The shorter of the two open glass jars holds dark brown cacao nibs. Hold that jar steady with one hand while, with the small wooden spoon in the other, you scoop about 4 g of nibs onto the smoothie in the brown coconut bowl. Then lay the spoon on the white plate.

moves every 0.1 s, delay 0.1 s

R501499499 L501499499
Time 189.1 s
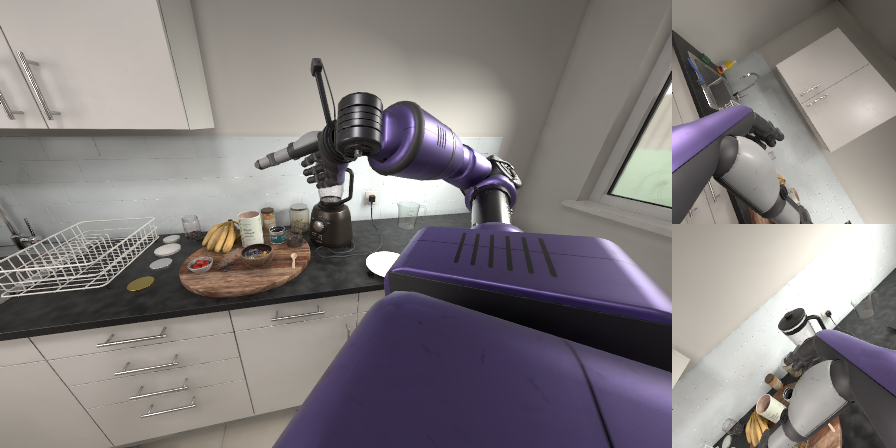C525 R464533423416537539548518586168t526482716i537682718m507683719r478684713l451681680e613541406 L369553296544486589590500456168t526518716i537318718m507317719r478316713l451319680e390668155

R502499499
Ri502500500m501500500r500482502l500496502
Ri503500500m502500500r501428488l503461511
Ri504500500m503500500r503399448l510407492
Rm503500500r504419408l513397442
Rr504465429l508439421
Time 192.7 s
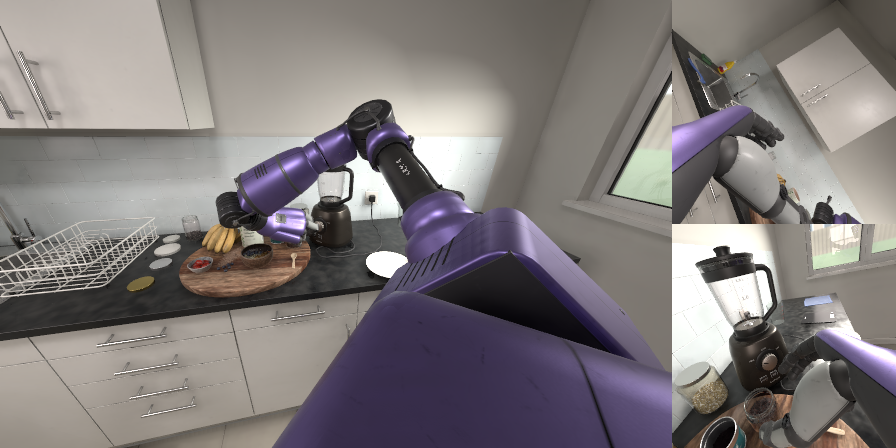C525 R453612470490569572599499514107t526516718i541648720m511649719r483570616l463568604e528508408 L369553296544486589590500456168t526518716i537318718m507317719r478316713l451319680e390668155

R501509508
R501504503
hold
hold
R502498500
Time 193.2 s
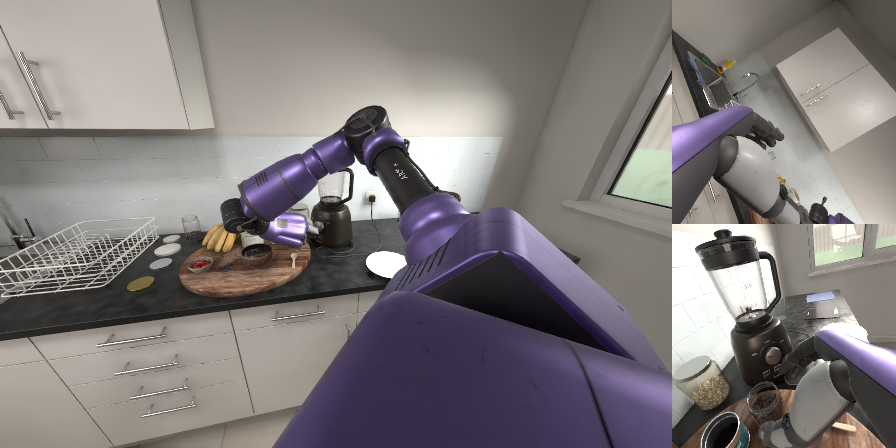C525 R452617473490569572599500514107t526516718i541648720m511649719r483570616l463568604e528510409 L370553296544486589590500456168t526518716i537318718m507317719r478316713l451319680e390668155

hold
hold
hold
R502498499
R502497499
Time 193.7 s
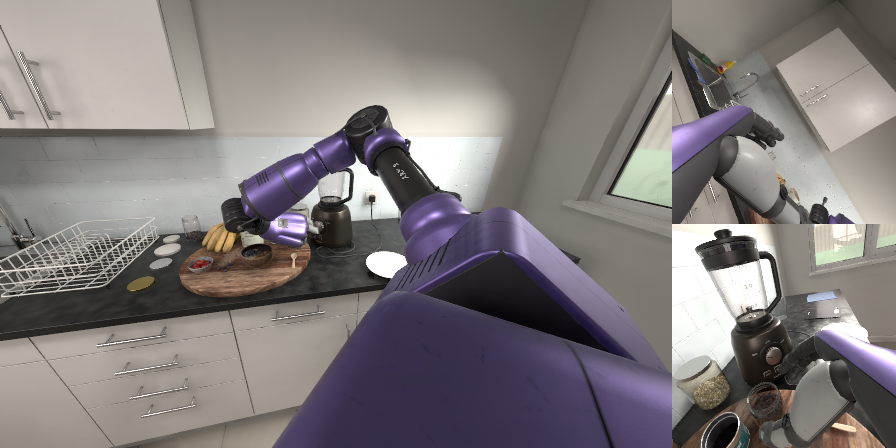C525 R452616473489569571599500515107t526516718i541648720m511649719r483570616l463568604e528510409 L369553296544486589590500456168t526518716i537318718m507317719r478316713l451319680e390668155

R502498499
hold
hold
R501502502
R501505505
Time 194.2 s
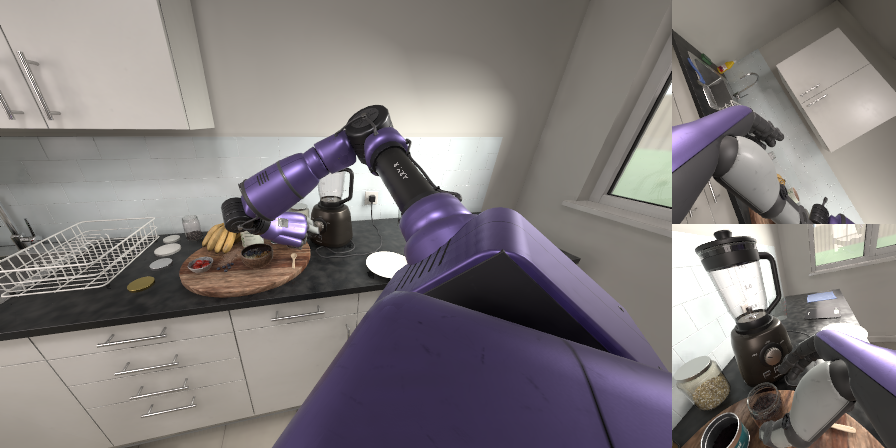C525 R453616473489569571599500515107t526516718i541648720m511649719r483570616l463568604e528510409 L369553296544486589590500456168t526518716i537318718m507317719r478316713l451319680e390668155

R501510510
R501513513
R500514514e483519504
R500513513
R501510511
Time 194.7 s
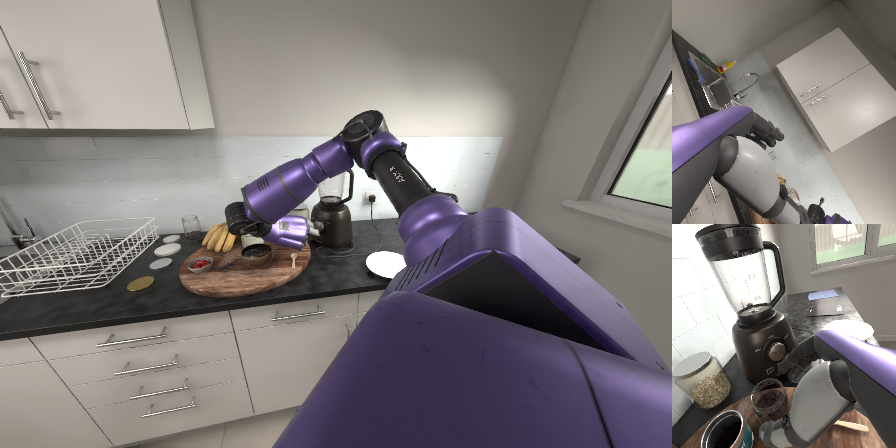C525 R452623480490569571599500514107t526516718i541648720m511649719r483570616l463568604e526515410 L369553296544486589590500456168t526518716i537318718m507317719r478316713l451319680e390668155

R501507507
R501503503
hold
hold
hold
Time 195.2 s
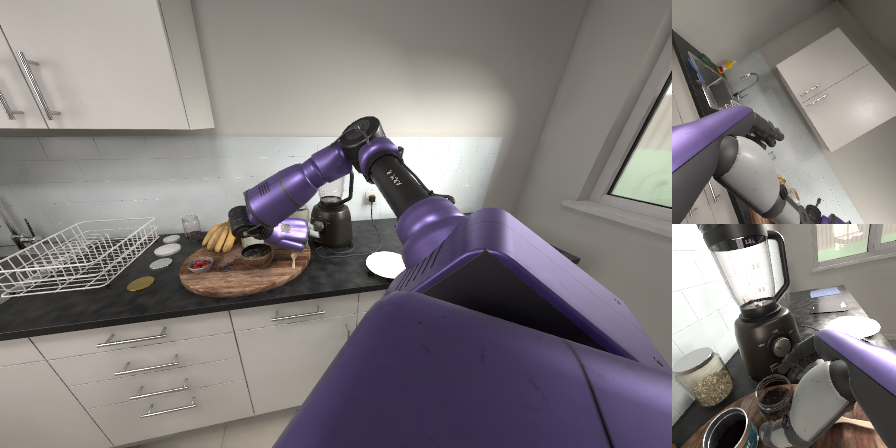C525 R452626483490569571599500514107t526516718i541648720m511649719r483570616l463568604e525516411 L370553296544486589590500456168t526518716i537318718m507317719r478316713l451319680e390668155

Rt500504500i500496500m500496500
Rt500512500i500489500m500488500
Ri500488500m500488500
Rt500510500i500488500m500488500
Rt500509500i500495500m500495500
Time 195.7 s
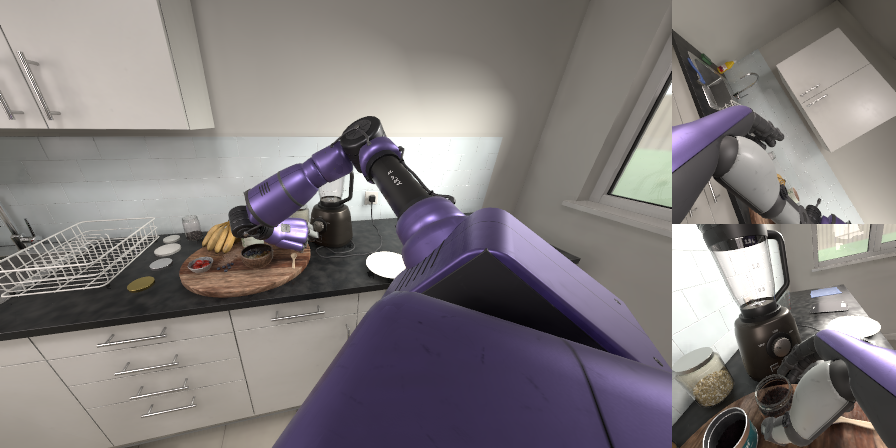C525 R452626483489569571599500515084t527526718i541637720m511637719r483570616l463568604e525516411 L369553296544486589590500456168t526518716i537318718m507317719r478316713l451319680e390668155

Rt500497500i500495500m500495500
Rt500499500i500498500m500499500
Rt500507499i500494499m500496499r500500497l500500498
Rt501518497i499491498m500493498r500500495l501501495
Rt501521497i499489498m500491498r500500495
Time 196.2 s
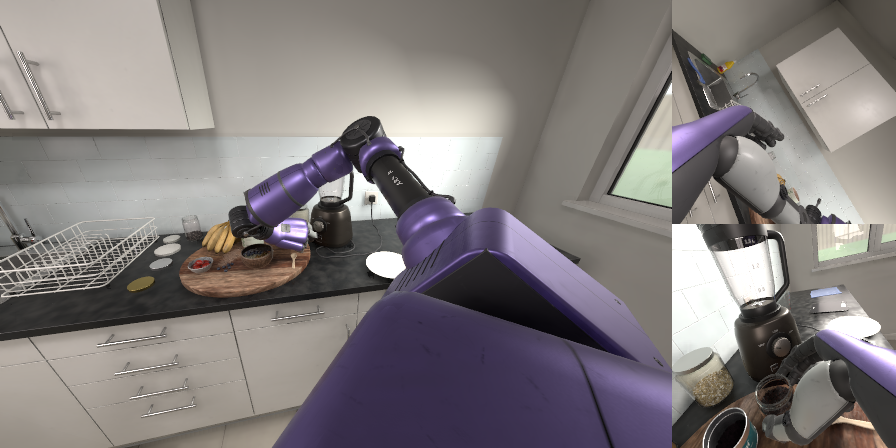C525 R452626483489569571599500515076t526529718i541631720m511631719r483570615l463568604e525516411 L369553296544486589590500456168t526518716i537318718m507317719r478316713l451319680e390668155

R501498499r500500495l501501496
Rt502521497i499487498m500490498r500501495l501501496
Rr500501495l501501496
Rt502520497m500491498r500501495l501501496
Rt502519497i499489498m500492498r499501495l500501496
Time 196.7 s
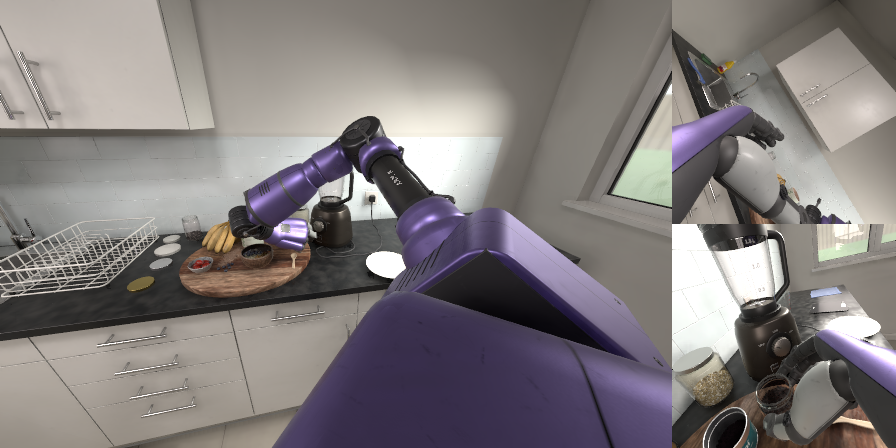C525 R452626483489569571599500515073t526531717i542630719m511629719r483571606l463570596e525516411 L369553296544486589590500456168t526518716i537318718m507317719r478316713l451319680e390668155

Rt502517498i499490499r499501495l500501496
R501494499m500493499r499501496l500501496
R502490498t502516498r500502497l500501497
R503484492500499500500
R504479484500498500500t502515498i499491498m500494498r499503499
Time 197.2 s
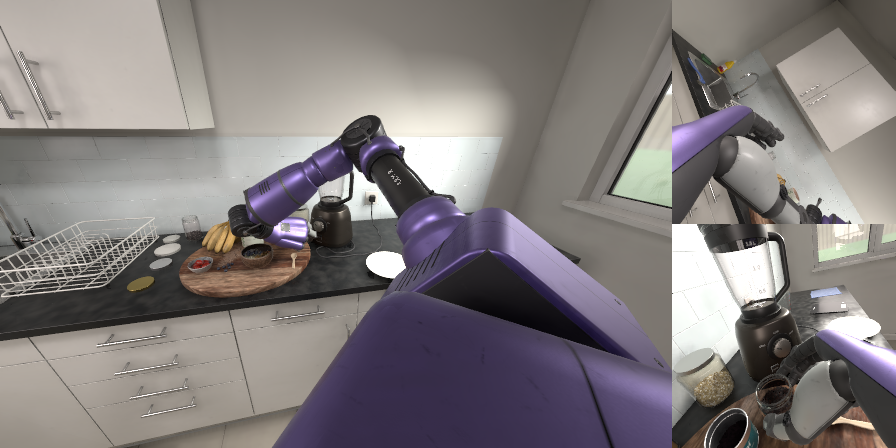C525 R452624482489569571599500515073t526530718i542630720m511629719r483573599l462573589e527514410 L370553296544486589590500456168t526518716i537318718m507317719r478316713l451319680e390668154

R506475472500497500500t502514498r499503499
R508476462500496500500t501513499i499492499e503490496
R509481455500494499500m500495499e504492497
R508486453499492499500t501515498
R506490453499491499500
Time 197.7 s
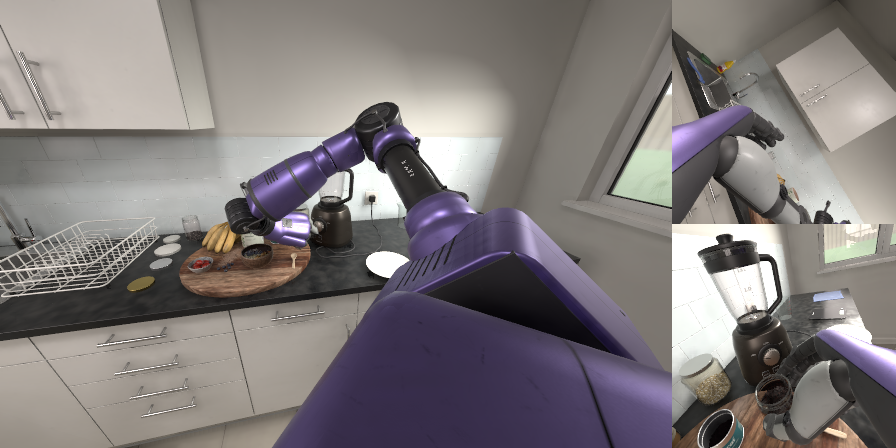C525 R454614467483569570597501523073t526530718i542630719m511629719r482575598l462573589e535507409 L370553296544486589589500455168t526518716i537318718m507317719r478316713l451319680e390668155

R504492453500490499500t502514498
R500495453500490499500t502513499e492496497
R496497453499489499500t502512499
R491499455499488499500
R485501456499488499500
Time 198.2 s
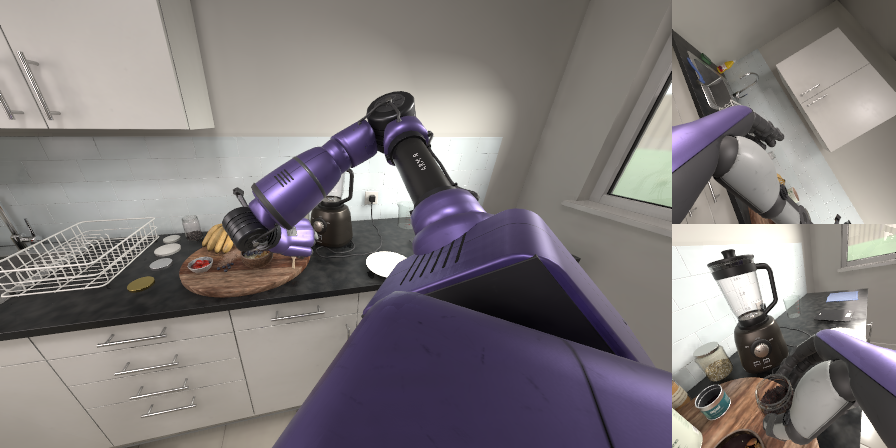C525 R454610441469569566590500543073t526530718i542630720m511629719r482575598l462573589e541502406 L369553296544486589590500455168t526518716i537318718m507317719r478316713l451319680e390668154

R479502460499488499500e471498495
R473504464498488499500e468501495
R468506469498489500500e464502493
R464507472498490500500i499493499e462504493
R462509476499491500500
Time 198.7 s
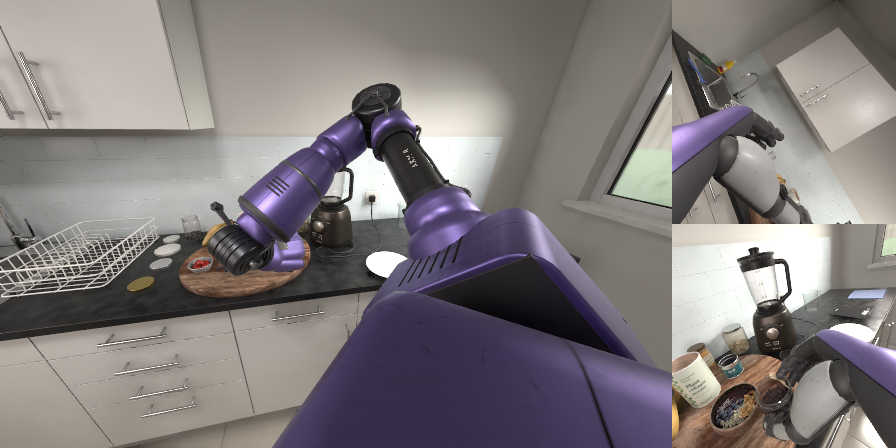C525 R441612421456569558579499561073t526530718i542630720m511629719r482575598l462573589e529498402 L369553296544486589590500456168t526518716i537318718m507317719r478316713l451319680e390668155

R462511480499491500500e465518500
R467514484499491501500e474529508
R472515489499492502500e478527507
R480515493499494502500e481519503
R486513495e485516502
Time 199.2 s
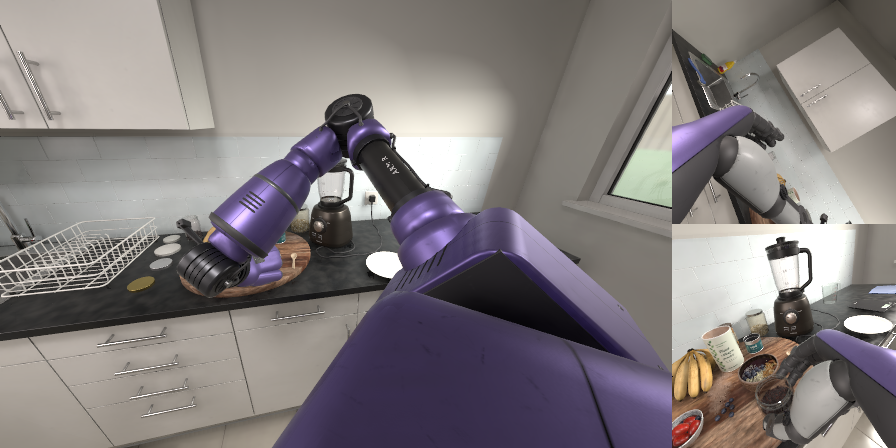C525 R422619411450570551571499571073t527530718i541630720m511629719r482575598l462573589e513505401 L369554296544486589590500456168t526518716i537318718m507317719r478316713l451319680e390668154

R494511497499497501500e490515503
R499509499e493514504
R501506499e494511503
R501504498e494510502
hold
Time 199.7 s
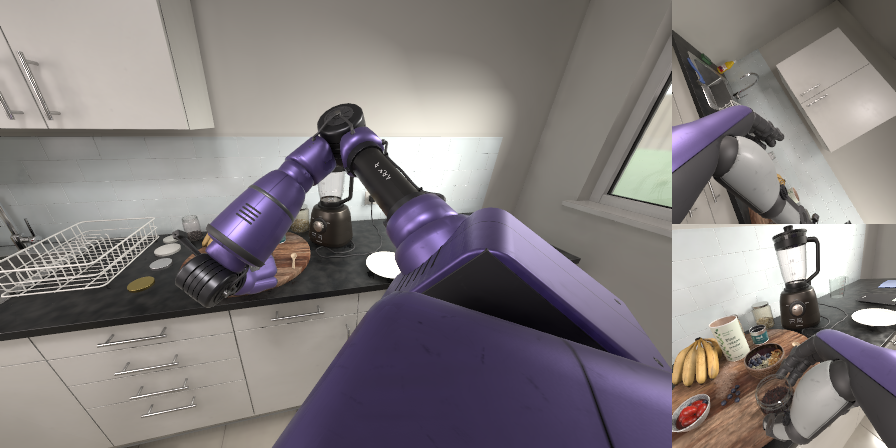C525 R418625410447570549568500574073t527530718i541630720m511629719r482575598l462573589e510510403 L369553296544486589590500456168t526518716i537318718m507317719r478316713l451319680e390668155

hold
hold
hold
hold
R501500500t501507499i500496499m500497499
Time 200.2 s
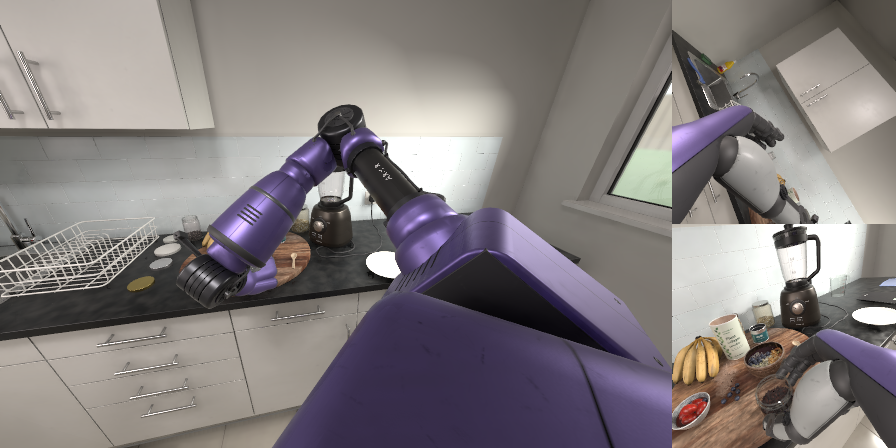C525 R418625409447570548568500574073t527530718i541630720m511629719r482575598l462573589e510510403 L370553296544486589590500456168t526518716i537318718m507317719r478316713l451319680e390668155

Rt500501500i500499500m500499500l500500501
Rt500499500i500501500m500501500l500500501
Rt500498500i500503500m500503500l501500500
Rt500497500i500504500m500504500l501500500
Rt500495500i500507500m500508500r500499502l501499502
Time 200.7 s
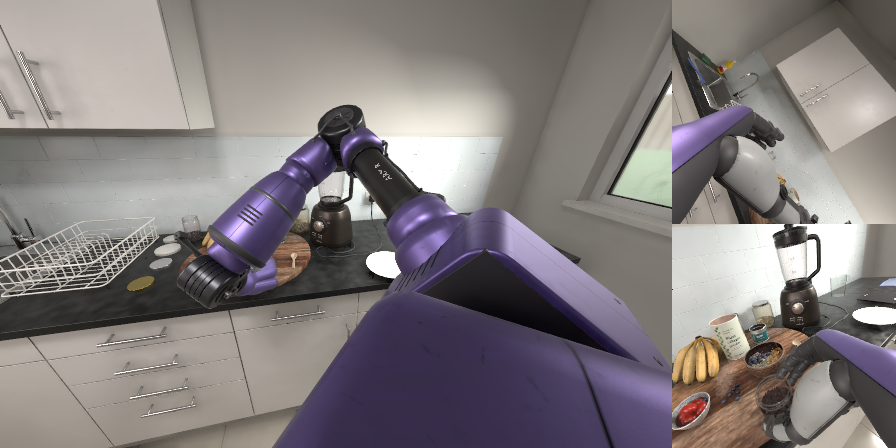C525 R418626410447570548568500574077t526527718i542632720m511630719r482575598l461573589e510510403 L370553296544486589590500456168t526518716i537318718m507317719r478316713l451319680e390668155

Rt500490500i500511500m500513500r500500506l500500505
Rt500494500m500510500r501499507l500499506
Rr501498505l502495507
Rr501495508l502496506
Rr500496506l501499507
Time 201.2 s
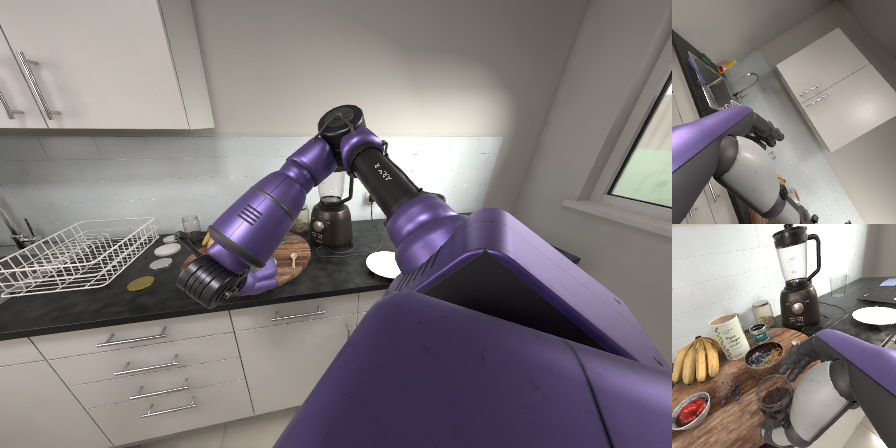C525 R418626410447570548568500574099t526519718i542644720m511644719r483573606l462568597e510510403 L370553296544486589590500456168t526518716i537318718m507317719r478316713l451319680e390668155

Rr499497506
Rr499500504l501500503
Rl501500502
R502498498r500501502
R505494495
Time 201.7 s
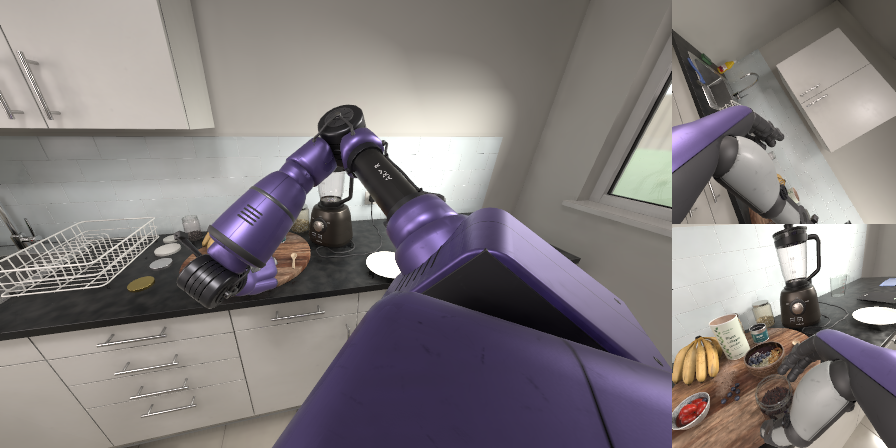C525 R418626410447570548568500574099t526519718i542644720m511644719r483570615l463569604e510510403 L370553296544486589590500456168t526518716i537318718m507317719r478316713l451319680e390668155

R509488491
R513481487
R516474485e505491497
R519464483500501500500e510487497
R517458484e513483495
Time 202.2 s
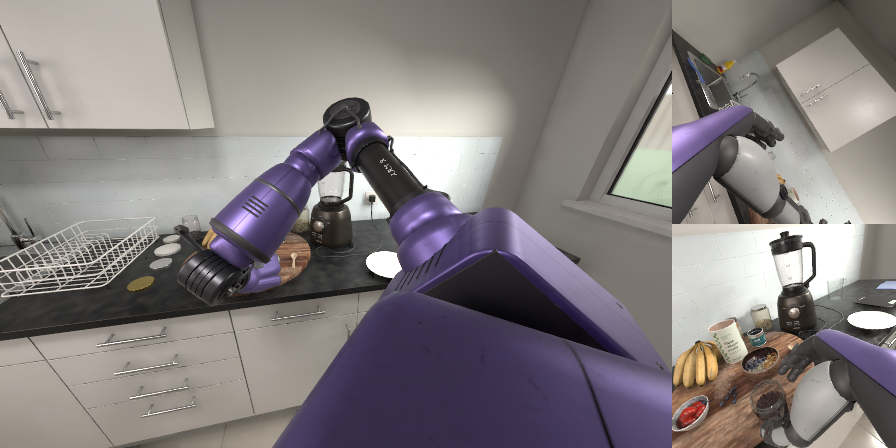C525 R423618405447570548567500574099t526519718i542644720m511644719r483570615l463569604e514505402 L370553296544486589590500456168t526518716i537318718m507317719r478316713l451319680e390668155

R514460487e512484494
R508468491e508489496
R504477496
R502486498501500500500
R502493499
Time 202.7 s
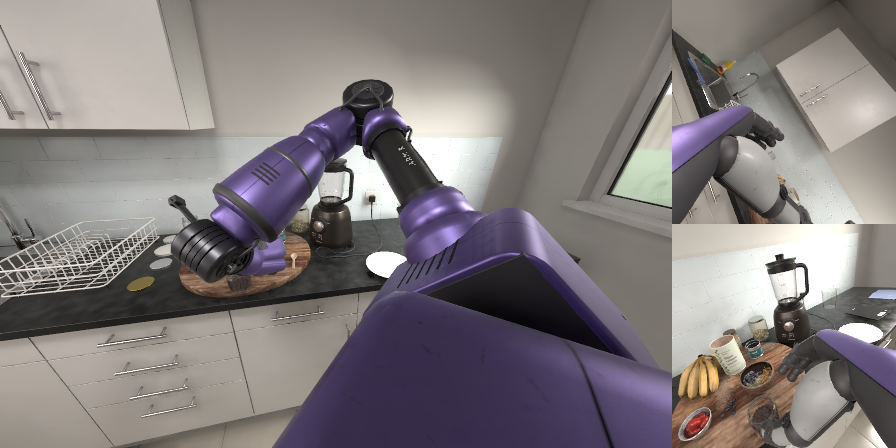C525 R429600399447570548568501574099t526519718i542644720m511644719r483570616l463569604e524495400 L369554296544486589590500456168t526518716i537318718m507317719r478316713l451319680e390668154

hold
hold
hold
hold
hold
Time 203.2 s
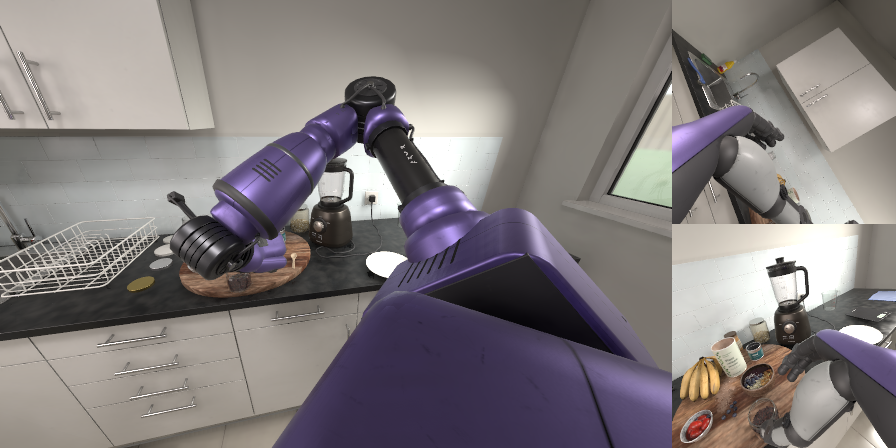C525 R429599399447569549568500574099t526519718i542644720m511644719r483570616l463569604e524495399 L369554296544486589590500456168t526518716i537318718m507317719r478316713l451319680e390668155

Rt500498500i499504501m500496499
Rt500488501i495514502m498471486
Rt501480502i492528501m498444456
Rt501471499i489525498m500443430
Rt500478497i490516496m500468433
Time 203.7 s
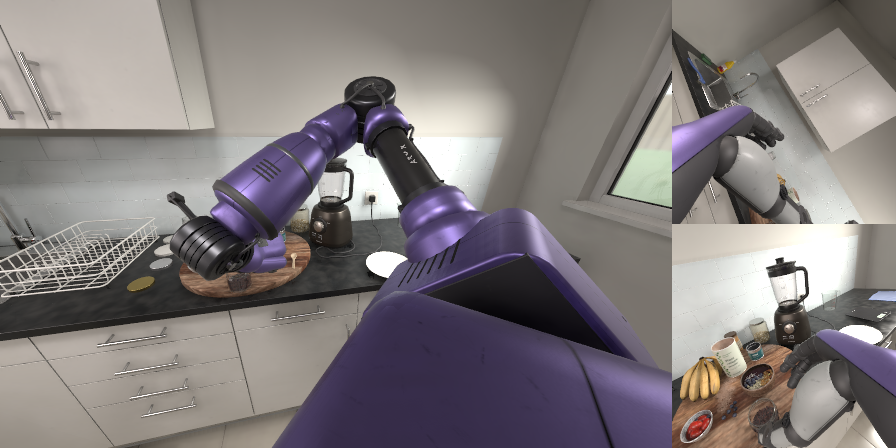C525 R429599399447569549568500574105t527501720i535669722m510595685r483570616l463569604e524495399 L369554296544486589590500456168t526518716i537318718m507317719r478316713l451319680e390668155

Rt499485497i496509497m501490468
Ri497511496m501499487
Rt500497499m501500494
hold
hold
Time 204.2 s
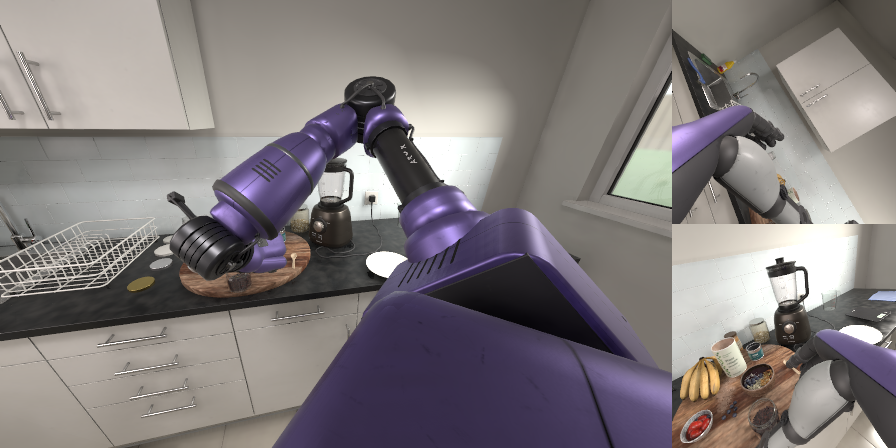C525 R429599399447569549568500574118t526482716i527676719m510576632r483570616l463569604e524495399 L369554296544486589590500456168t526518716i537318718m507317719r478316713l451319680e390668155

R502499500t500512502i500495500
R504500501499501500500t500519502i500490500
R508501503498502500500
R512501506497502499500t500511500i500497498
R516501508497502499500t500511500i500493499
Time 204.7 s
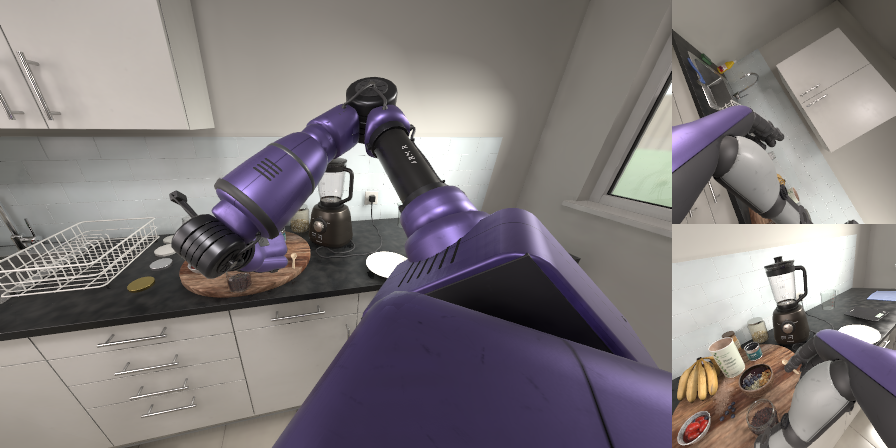C525 R431599400448570549569501573095t526499718i527664721m511576630r483570616l463569604e526496400 L369554296544486589590500456168t526518716i537318718m507317719r478316713l451319680e390668155

R518502510496503499500t500511500i500490500
R520502512495504499500t500511500i500489500e517513511
R522503514495505498500t500510500i500489500e519514512
R523504514495505498500t500509500i500489500e518513510
R522504514495505498500t500509500i500489500e516512508
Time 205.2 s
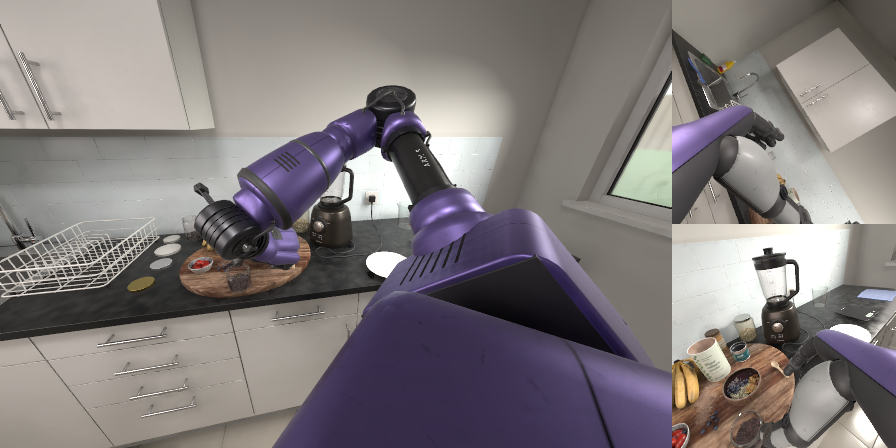C525 R440602406452575545573505568071t526516718i527650720m511576630r483570616l463569604e539499405 L369554296544486589590500455168t526518716i537318718m507317719r478316713l451319680e390668154

R520504514494506498500t500509500i500489500e514512508
R519504515494506498500t500509500i500488500e511510506
R518504515495506497500t500509499i500488493e507502502
R517504514495506497500t500509493i501487484e504495498
R516503514495506498500t500509488i502488480e503497498
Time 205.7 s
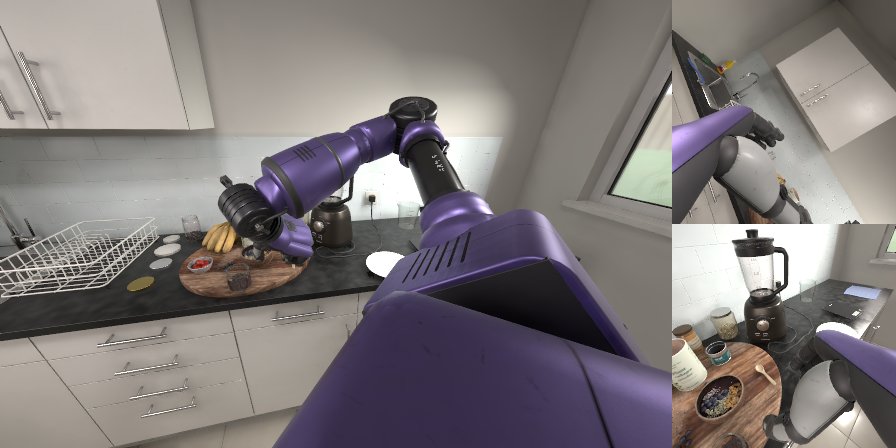C525 R452605415459582539579511560043t526532717i527627715m511576630r483570616l463569604e556503408 L370553296544486589590500455168t526518716i537318718m507317719r478316713l451319680e390668155

R515503514495506498500t501507487i502490487
R514504514494506497500t500501497i502490495
R512504514494506497500t500501499i501490499
R510503514495505498500t501508495i500494500
R509504513495505498500t502513490i500495500
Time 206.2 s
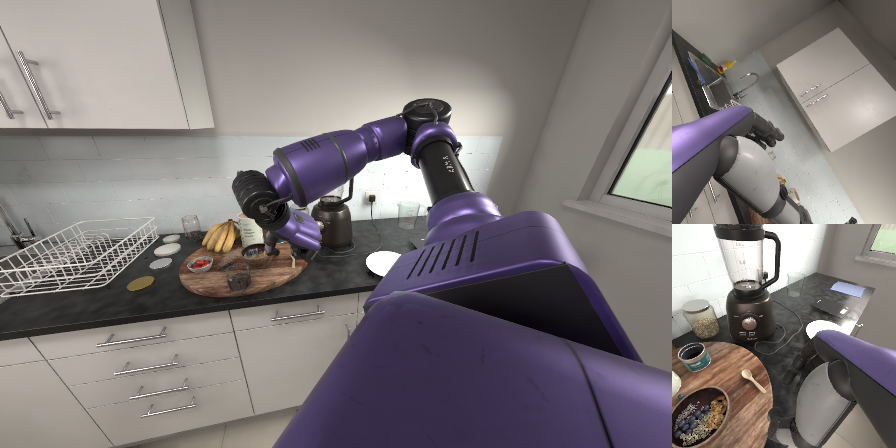C525 R459608421465588533585514551028t527539706i530611698m511576630r483570616l463569604e563505409 L370553296544486589590500456168t526518716i537318718m507317719r478316713l451319680e390668155

R508504513495505498500t502511492m500501500
R507505512494506498500t501506496
R505505512495506498500t501504499
R504504512495505498500t500505500e483505504
R502504512495505498500t500504499i500498499r500500499l500500499e482504504
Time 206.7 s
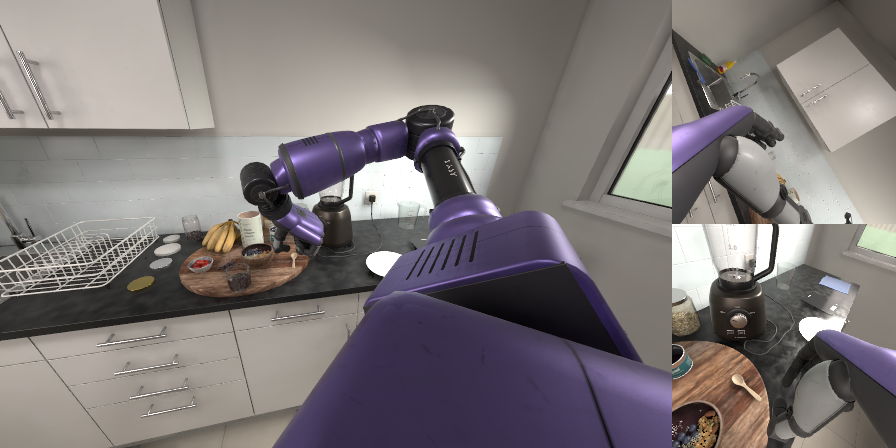C525 R463611429472593525591516539011t529555696i530607698m511576629r483570616l463569604e565509411 L370553296544486589590500456168t526518716i537318718m507317719r478316713l451319680e390668155

R501504512495505498500t501505498i501495498m500500497r500501496l500500497e480504504
R500505511495505499500t500499499i501498499m499500501r500501500l501500500e478503503
R498505511495504499500t500501500i501497499m499500499r500500499l501500499
R497505511495504499500t500500501i500502501m499500502r500500502l501500502
R496504511494505498500i500501501e470495499
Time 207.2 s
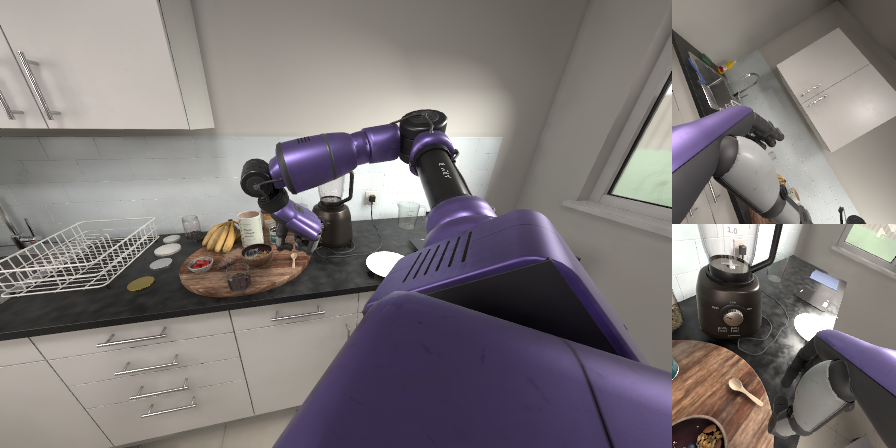C525 R463614434478596518594517530006t529558695i531605697m510576629r483571614l463569603e562511412 L369553296544486589590500456168t526518716i537318718m507317719r478316713l451319680e390668155

R495504510495505498500e467491497
R493504509496504499500e467493497
R493505508496504500500e468498499
R494507507497503500500e471503501
R496508505498502500500e474506502
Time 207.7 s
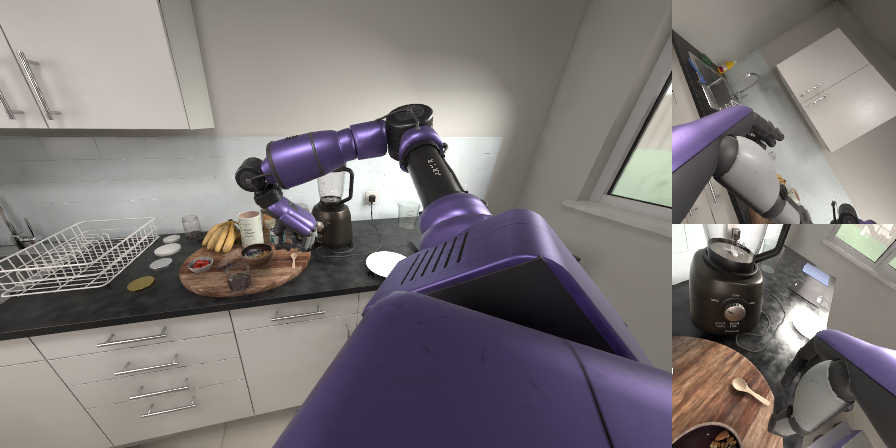C525 R459618439483598508597516519006t530559695i531606698m510576630r483571615l463569605e553508411 L369553296544486589590500456168t526518716i537318718m507317719r478316713l451319680e390668155

R498509502499501500500e478507502
R500509500e481507502
R501510500
R502511499
R502511499
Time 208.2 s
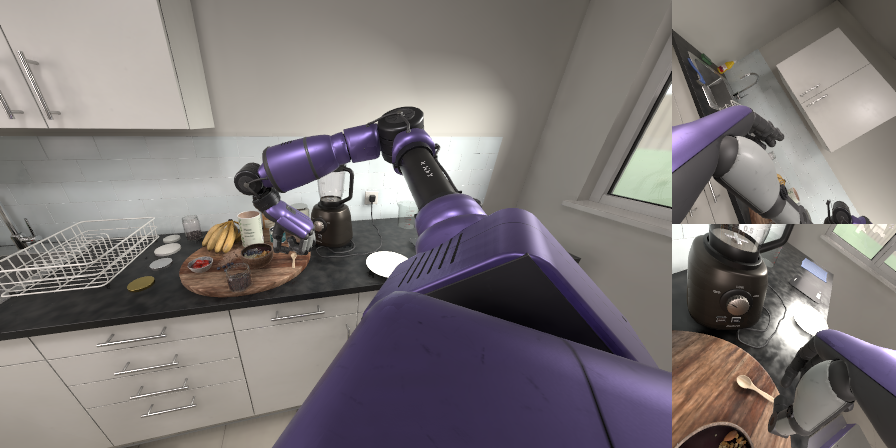C525 R457623441483598506597515516006t530559695i531606698m510576630r483571615l463569605e548510411 L370553296544486589590500456168t526518716i537318718m507317719r478316713l451319680e390668155

R501511499
R501510499
R501509499
R502509499
R502507499
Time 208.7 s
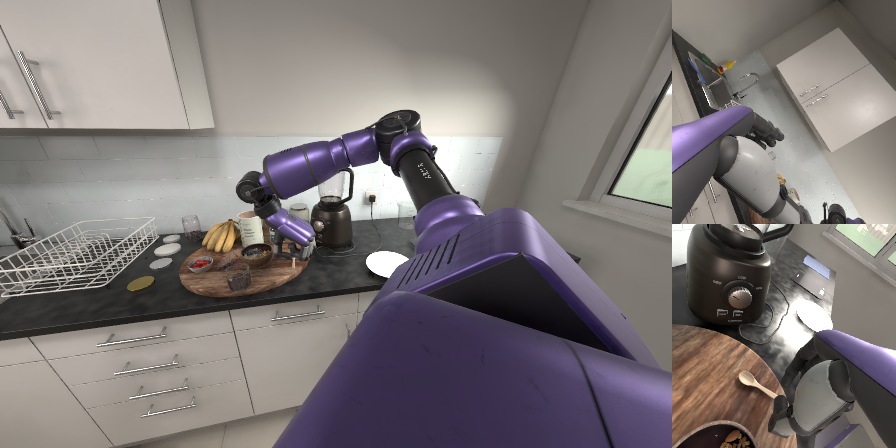C525 R457630441483598506597516517006t530559695i531606698m510576630r483571615l463569605e547512412 L370553296544486589590500456168t526518716i537318718m507317719r478316713l451319680e390668155

R501504500
R501501500
hold
hold
R501505498499502500500
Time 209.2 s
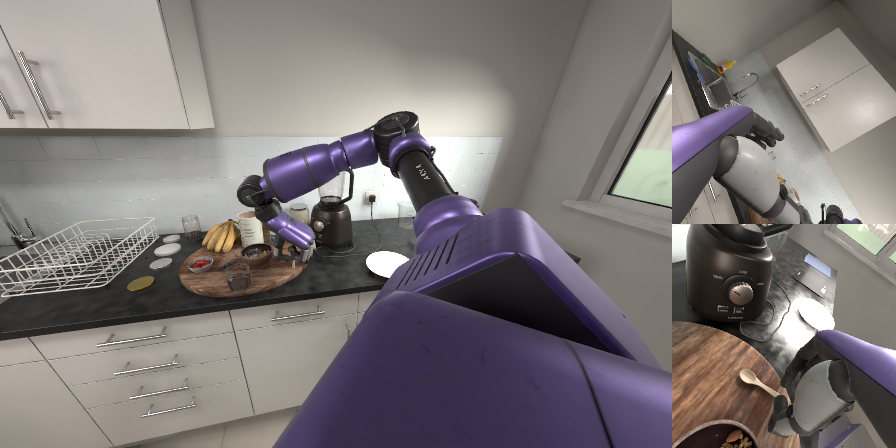C525 R457632441483598506597516517006t530559695i531606698m510576630r483571615l463569605e547513412 L370553296544486589590500456168t526518716i537318718m507317719r478316713l451319680e390668155

R499511496499503500500m499501501
R499513497e479511503
R500510498
R502504498i501500499m499500500
hold
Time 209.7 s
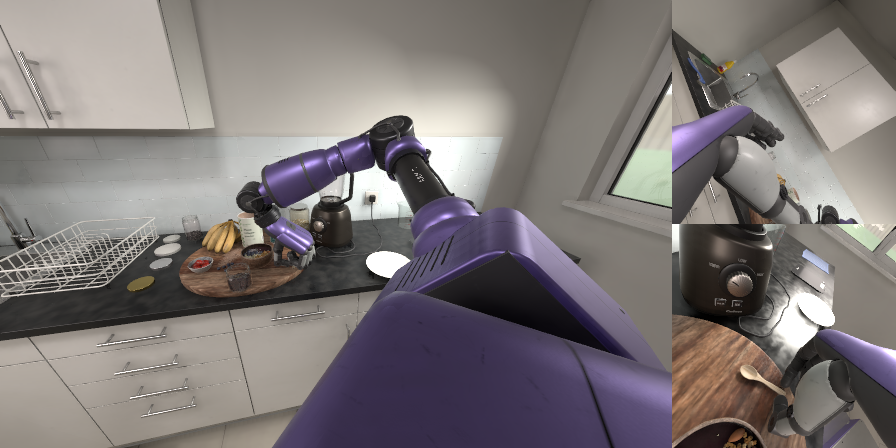C525 R457638440484598506598515514006t530559695i532606698m509576630r483571615l463569605e544515413 L370553296544486589590500456168t526518716i537318718m507317719r478316713l451319680e390668155

Ri501500500m499500500
Rm499500500
hold
R501501500
R501502500
R501503500
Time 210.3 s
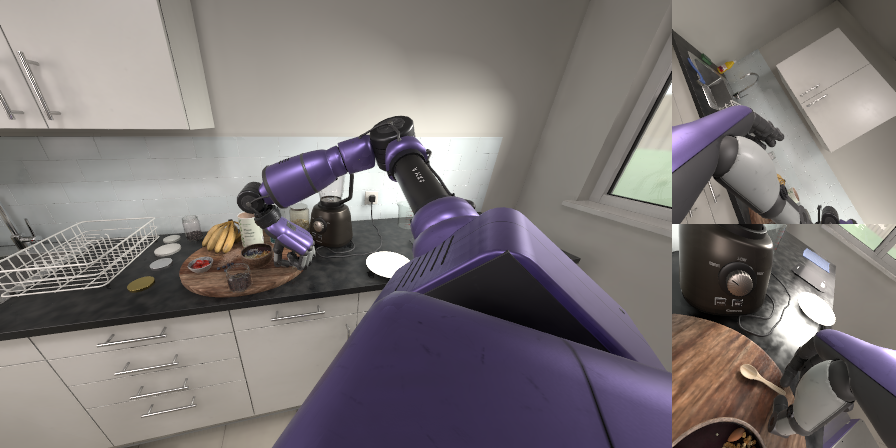C525 R457638440483598506598516514006t530559695i533605697m508576630r483571615l463569605e545515414 L370553296544486589590500456168t526518716i537318718m507317719r478316713l451319680e390668155

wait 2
Ri499501502m499500500
R500502499
hold
Ri499502502
Ri498502502m499500500
Rt500504500i500497501
Rt500505500i502496500
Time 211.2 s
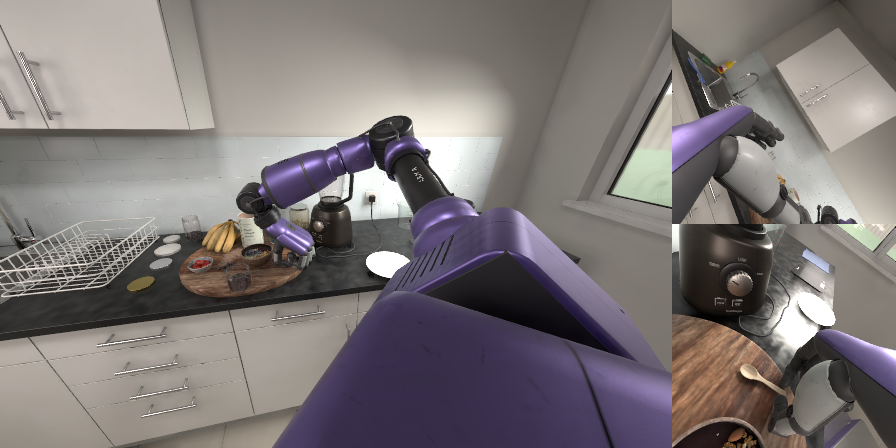C525 R457638440484598506598515514006t530559695i533605698m507576630r483571615l463569605e544515413 L369553296544486589590500456168t526518716i537318718m507317719r478316713l451319680e390668155

Ri502496500
R501502500t500503500i502496500
Ri501497501
Rt499503500i500497501
Rt500503500i500497501
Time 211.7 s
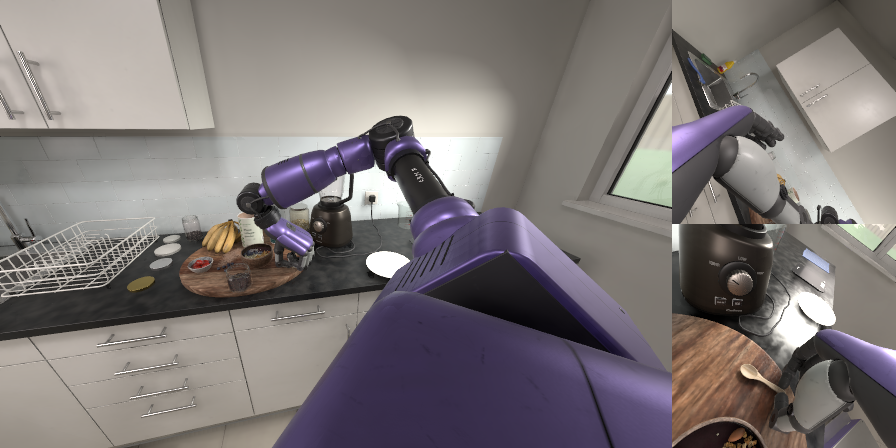C525 R457638440484598506598515514000t530564696i536599697m507576630r483571615l463569605e544515413 L370553296544486589590500456168t526518716i537318718m507317719r478316713l451319680e390668155

Rt500504500i500497501
Rt500504500i500497501
R501501499t500500499i499501500m501500500
R501502499t501505497i499496497m502500497r500500498l500500498
Rt501506497i499495497m502500495r500500495l500500495
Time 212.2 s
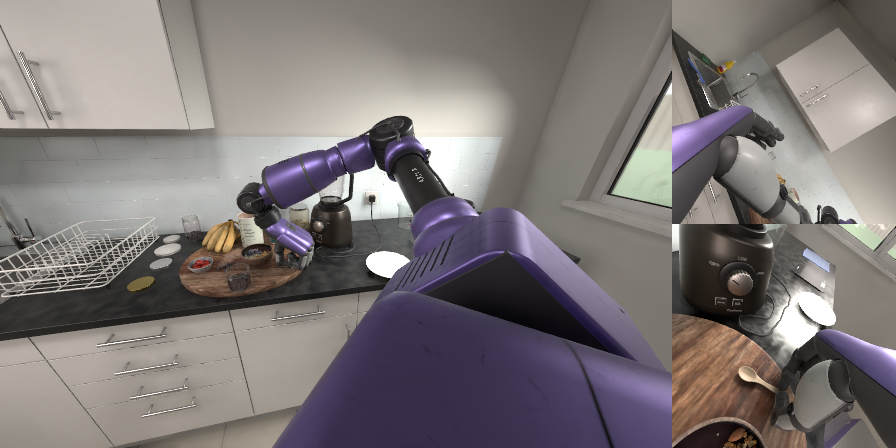C525 R457638440483598506598516514000t529567696i535595698m507576630r483571615l463569605e544515414 L370553296544486589590500456168t526518716i537318718m507317719r478316713l451319680e390668155

R501502499m502500494r500500495
Rt501506498i499496499m501500494r500500495l501501496
Rt501507498i499496499m501500495r499501496l501501496
R501502499t501507497m501501496r499501496l500501496
R501503499500501500500t502508497i500495498m501501497r499502497l500501497
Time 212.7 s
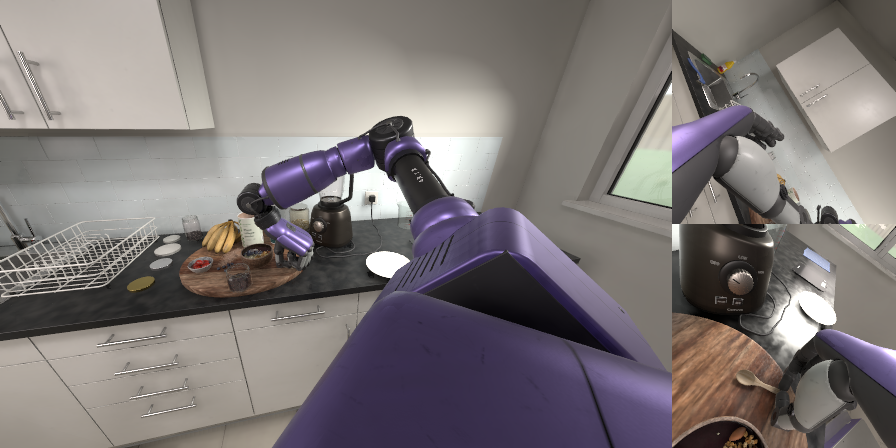C525 R456639440483598506598516514000t528568695i533594696m510576620r483571607l463570597e544516414 L369553296544486589590500456168t526518716i537318718m507317719r478316713l451319680e390668155

Ri501495498
Rt502509496i500494497m501500498r500502498l501500498
hold
hold
R501499499t502511495i501493498m500501498r500501498l501501499
